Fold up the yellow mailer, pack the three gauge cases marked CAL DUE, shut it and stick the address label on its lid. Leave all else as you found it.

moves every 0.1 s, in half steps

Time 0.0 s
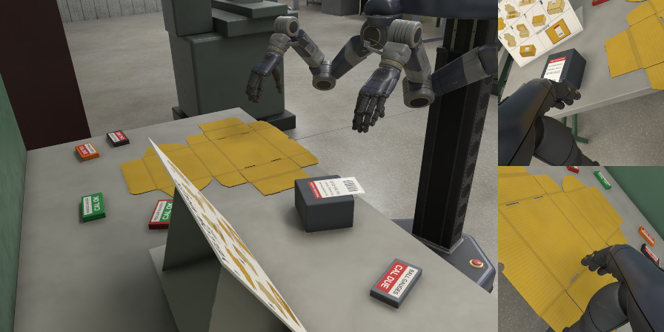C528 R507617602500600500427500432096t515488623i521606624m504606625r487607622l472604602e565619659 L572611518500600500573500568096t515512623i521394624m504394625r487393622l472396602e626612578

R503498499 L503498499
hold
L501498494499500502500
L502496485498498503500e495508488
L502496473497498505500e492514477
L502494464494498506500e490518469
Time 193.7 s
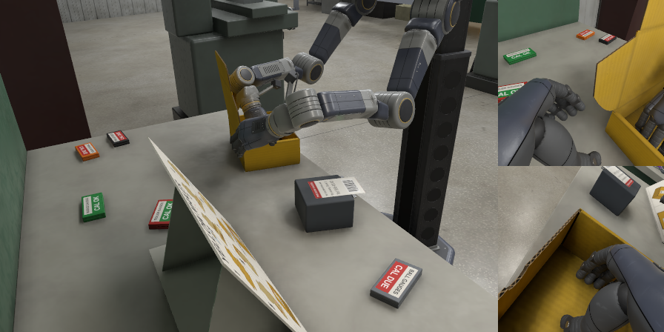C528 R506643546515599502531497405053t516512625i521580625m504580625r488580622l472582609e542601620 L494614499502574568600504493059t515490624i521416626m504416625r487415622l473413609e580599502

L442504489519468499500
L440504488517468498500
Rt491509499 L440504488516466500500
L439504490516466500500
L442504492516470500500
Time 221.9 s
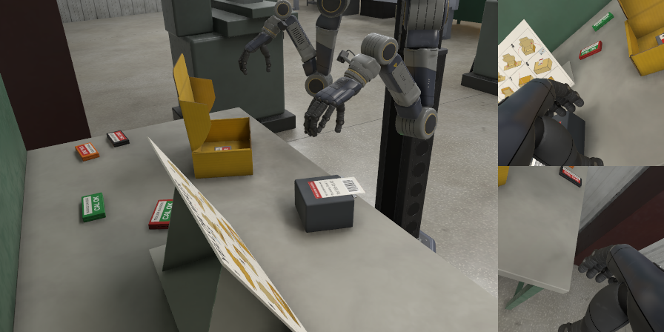C528 R495608652500600500402500480075t515502625i521592626m504592625r487592622l472592608e554623648 L540610504485599493588517544074t515498625i521408626m504408625r487408621l473407608e612624541

B536476574
B537475576
B537476575
B535476573
B533477569
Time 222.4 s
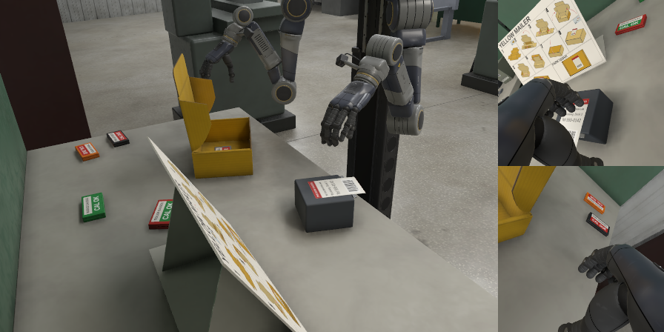C528 R462609620500600500411501454075t515502625i521592626m504592625r487592622l472592608e520623633 L547610490488599489573517567074t515498625i521408626m504408625r487408621l473407608e606624547

B530479563
B526482554
B521485544
B516489533
B510493522
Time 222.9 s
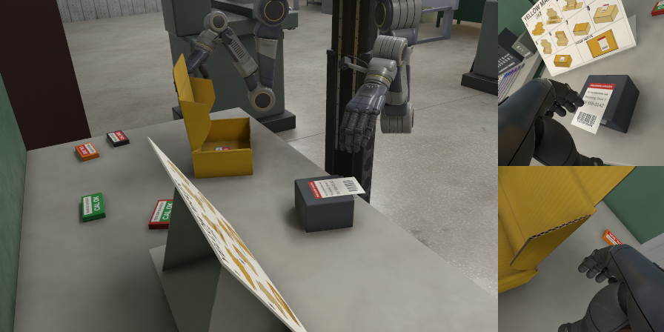C528 R446609594500600501422501437075t515502625i521592626m504592625r487592622l472592608e501623618 L554610483490599486558517579074t515498625i521408626m504408625r487408621l473407608e601624550

hold
hold
hold
hold
hold
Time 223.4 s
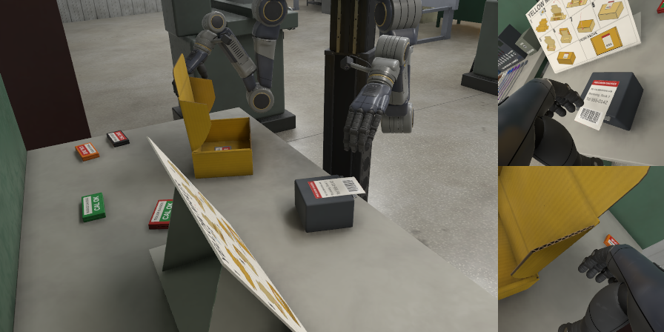C528 R446608592500600500423500436075t515502625i521592626m504592625r487592622l472592608e500623616 L556610482490599486557517580074t515498625i521408626m504408625r487408621l473407608e601624550

R481502496
R460504493t500499500l500502499
R434508490t500504500i500497500m500498500
R412510484t501500500i500499500m500499500
R400512481t500505500i500497500m500499500
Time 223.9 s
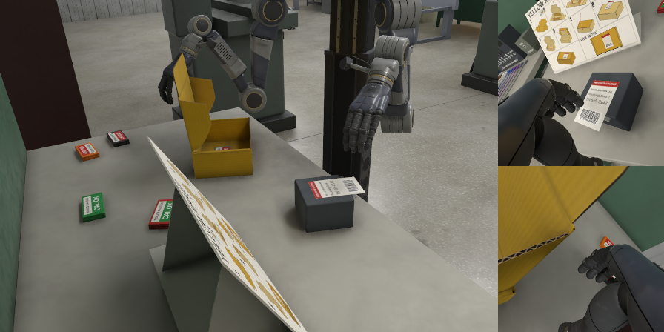C528 R432610589501600500423501436072t515504625i521590625m504591625r487592622l473591609e492621615 L555610482490599486557517580074t515498625i521408626m504408625r487408621l473407608e601624550

R395512481t500498500i500502500m500502500
R395512481
R395510481502502504500
R396510479504504505500
R396512479505504507500t500499500r500501500
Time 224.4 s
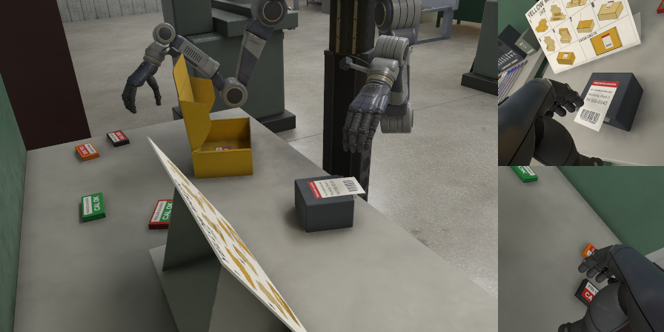C528 R406613584501600502423502437075t515502625i521592626m504592625r487592622l473591609e475615611 L555610482490599486557517580074t515498625i521408626m504408625r487408621l473407608e601624550

R396512479505506507500
R396512479507506508500
R396512479507506508500
R396512479507506508500i500501500
R396514479505506507500
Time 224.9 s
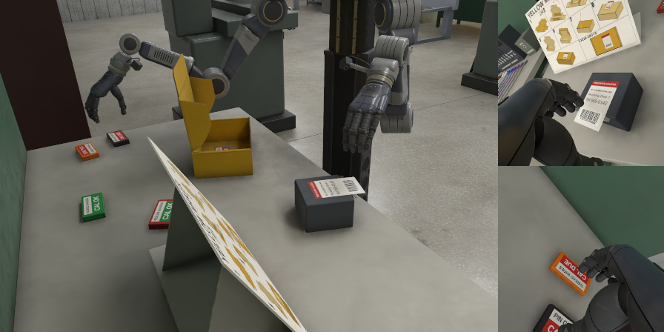C528 R374618577496600509419502441076t515501625i521592626m504593625r487593622l473591609e461603607 L555610482490599486557517580074t515498625i521408626m504408625r487408621l473407608e601624550

R398520480505504507500
R409524482507504508500
R423526485505504507500
R443526490503504506500
R466524494503504506500
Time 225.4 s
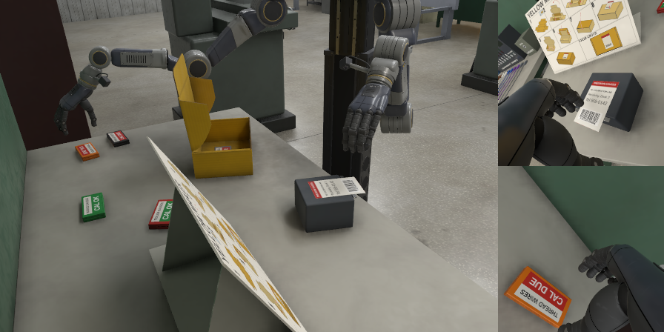C528 R351625572492599514417501444077t515501625i521593626m504593625r487593622l473591608e448587603 L555610482490599486557517580074t515498625i521408626m504408625r487408621l473407608e601624550

R486514496
hold
hold
hold
R502498501
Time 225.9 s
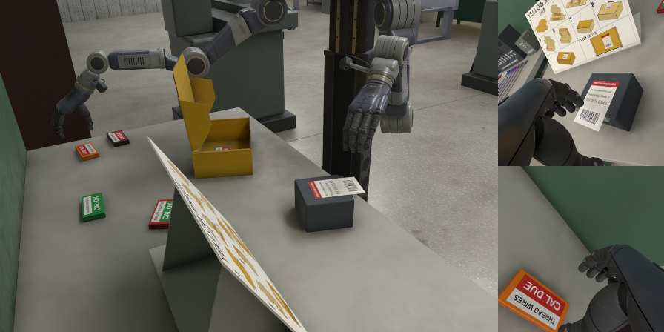C528 R348627572490598514416500445077t515501625i521593626m504593625r487593622l473591608e448585603 L555610482490599486557517580074t515498625i521408626m504408625r487408621l473407608e601624550

hold
R508506498
R517520491
R523536484i500499500m500499500r500499500
R527546481500502500500t500508501i500495501m500497500
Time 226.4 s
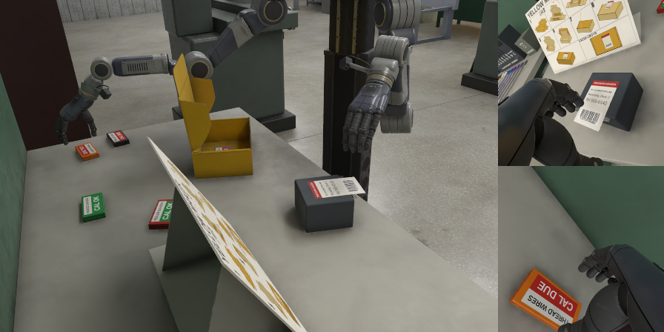C528 R352633569491599514416500445076t515502625i521592626m504592625r487593622l473591608e450589602 L555610482490599486557517580074t515498625i521408626m504408625r487408621l473407608e601624550

R524550486t500502500i500497500r500497500l499501500
R516548493t500501499
R508538498i500498499m500497500r500496500l500499500
R503526499t500501500
R502516501t500504500i500498500
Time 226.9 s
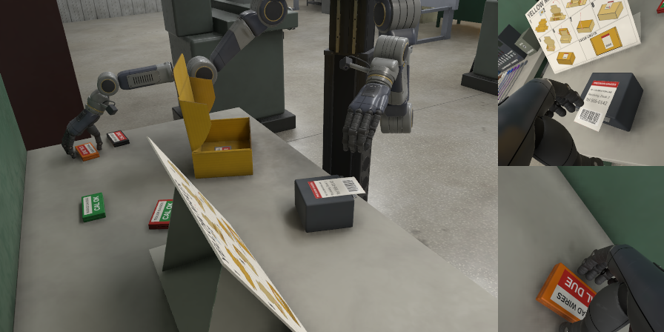C528 R354644568491598515416500446068t515505625i521587625m504588625r488588622l473590609e453593602 L555610482490599486557517580074t515498625i521408626m504408625r487408621l473407608e601624550

Rt501512500i500494500m500496499
Rt500502500i500499500m500499500
Rt500498500i500501500m500501500
Rt500501499i500498500m500499500r500497500l500497501
Rt500507499i500495500m500497500
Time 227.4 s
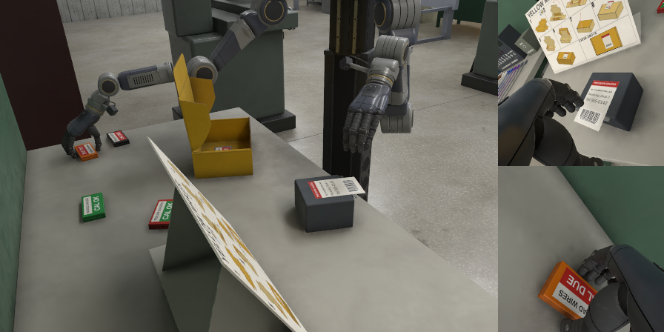C528 R354644568490598514416499446061t515510624i521586625m504586625r488586622l473588609e453593602 L555610482490599486557517580074t515498625i521408626m504408625r487408621l473407608e601624550

Rt500513499i500493500m500495500
Rt500497500i500499500m500499500l500499500
Rt500496500i500498500m500498500r500497500l500497500
Ri500497500
Rt500501500i500499500m500499500r500495500l500495500
